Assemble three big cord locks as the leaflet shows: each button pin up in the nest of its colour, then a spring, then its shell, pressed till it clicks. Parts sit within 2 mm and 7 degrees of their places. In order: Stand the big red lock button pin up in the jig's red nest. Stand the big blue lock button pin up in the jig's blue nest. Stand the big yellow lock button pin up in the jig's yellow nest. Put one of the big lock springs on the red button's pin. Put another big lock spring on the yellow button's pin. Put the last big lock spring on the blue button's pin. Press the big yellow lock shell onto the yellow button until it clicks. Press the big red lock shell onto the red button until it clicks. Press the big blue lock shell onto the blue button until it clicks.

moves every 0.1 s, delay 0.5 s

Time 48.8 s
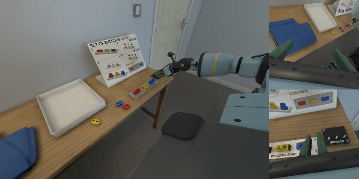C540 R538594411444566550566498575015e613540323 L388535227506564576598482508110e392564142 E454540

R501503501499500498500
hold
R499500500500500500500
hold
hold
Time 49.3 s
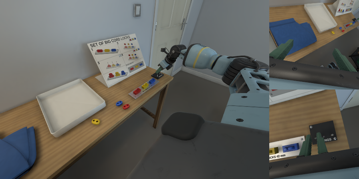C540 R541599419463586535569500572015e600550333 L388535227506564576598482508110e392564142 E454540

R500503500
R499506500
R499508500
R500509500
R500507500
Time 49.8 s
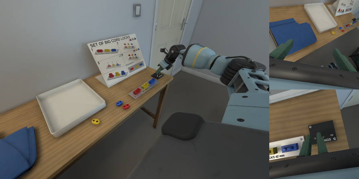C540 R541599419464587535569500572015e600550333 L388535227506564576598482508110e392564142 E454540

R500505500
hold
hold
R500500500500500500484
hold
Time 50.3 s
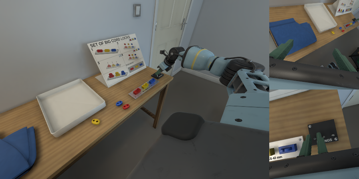C540 R541603419464587535569500572015e599551333 L388535227506564576598482508110e392564142 E454540

hold
hold
hold
hold
R500496500
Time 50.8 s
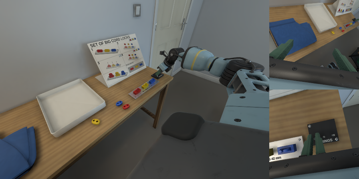C540 R541604419464587535569500572004e599551333 L388535227506564576598482508110e392564142 E454540

R500491500
R500484500
R499480499
R495480494
R489484488
R481489478
R473493469499500501500
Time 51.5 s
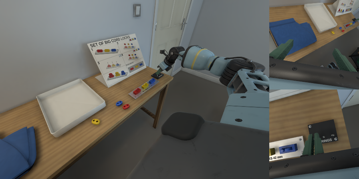C540 R541599419464587535569500572004e600550333 L388535227506564576598482508110e392564142 E454540

R468497464
R467499462499500500500
R466501461
R465501461
R465500461
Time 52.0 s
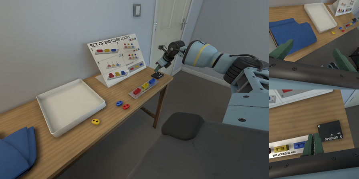C540 R533592409464587535569500572004e603547331 L388535227506564576598482508110e392564142 E454540

R466500461
R468501464
R471502468
R478503476
R485503484
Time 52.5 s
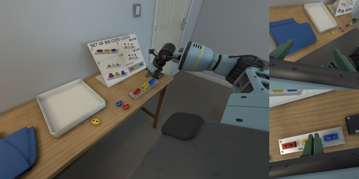C540 R515592388464587534570501572004e602548331 L388535227506564576598482508110e392564142 E454540

R492503491
hold
hold
hold
R501501500501500500500
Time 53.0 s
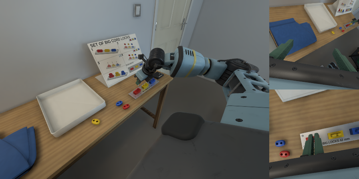C540 R501593372464587534569501572004e596553335 L388535227506564576598482508110e392564142 E454540

R502503500
R502504500
R501504500
R500503500
R499503500
R500504500
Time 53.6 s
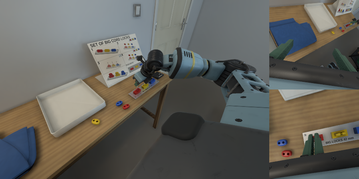C540 R501594371464587535569500572004e596553335 L388535227506564576598482508110e392564142 E454540

R500505500
R500505500
R500506499
R500505499
R500503500
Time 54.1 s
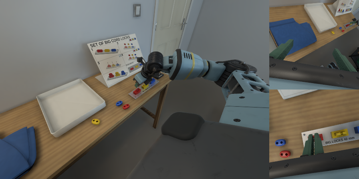C540 R501596371464587535569500572004e596553335 L388535227506564576598482508110e392564142 E454540

hold
hold
R500500500500500500512
hold
hold
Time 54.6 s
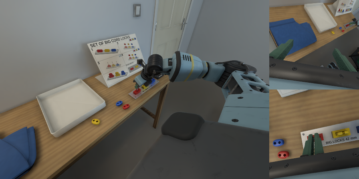C540 R501598371464587535569500572004e596554334 L388535227506564576598482508110e392564142 E454540

hold
hold
R500496500
R500490500
R504488504
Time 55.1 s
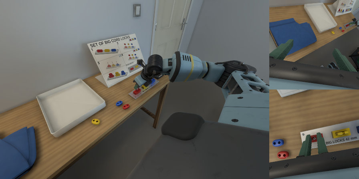C540 R501599371464587535569500572016e596554334 L388535227506564576598482508110e392564142 E454540

R510490511
R517493520
R524497527
R529499532
R532499536
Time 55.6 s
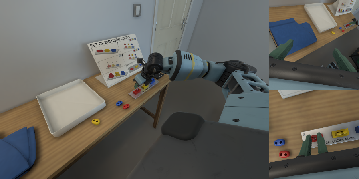C540 R502595372464587535569500572016e597553334 L388535227506564576598482508110e392564142 E454540

R533499537
R533500537
R533500537
R533500537
R533500537
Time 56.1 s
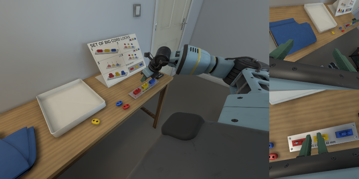C540 R515593387464587534569500572016e603548331 L388535227506564576598482508110e392564142 E454540

R532501537
R530503534e491504507
R527507530e490503507
R521510523
R514513515
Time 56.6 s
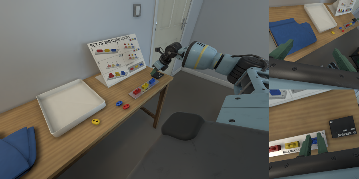C540 R533593408463587534569501572016e603548330 L388535227506564576598482508110e392565142 E454540

R507511508
hold
hold
hold
R499503500500500499500
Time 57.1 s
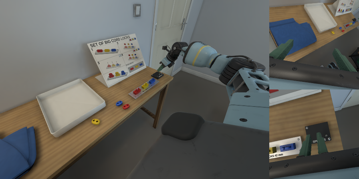C540 R546598423463586534569501572016e598550334 L388535227506564576598482508110e392564142 E454540

R498507501
R499509500
R500509500
R500507500
R499505500
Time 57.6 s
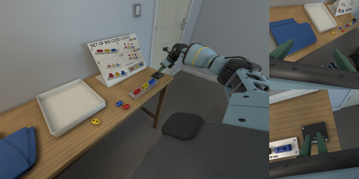C540 R546599424464587535569500572016e598551334 L388535227506564576598482508110e392564142 E454540

R500502500
hold
R500500500500500500484
R500500500
hold
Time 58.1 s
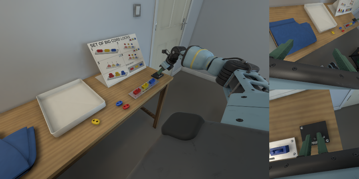C540 R546603424464587535569500572016e597552334 L388535227506564576598482508110e392564142 E454540

hold
hold
hold
R500496500
R500491500
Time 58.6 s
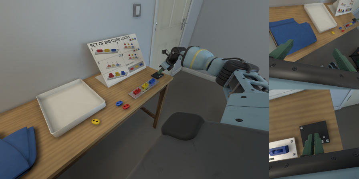C540 R546603424464587534569500572004e597552334 L388535227506564576598482508110e392564142 E454540

R500484500
R499480499
R496481495
R491483489
R482489479
R475494470
R470498464499500500500
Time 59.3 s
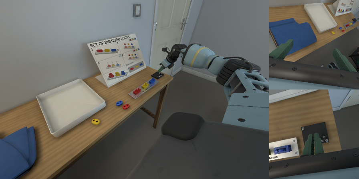C540 R545597423464587535569500572004e598551334 L388535227506564576598482508110e392564142 E454540

R468499462
R467501461
R467501462
R469500465
R473501469
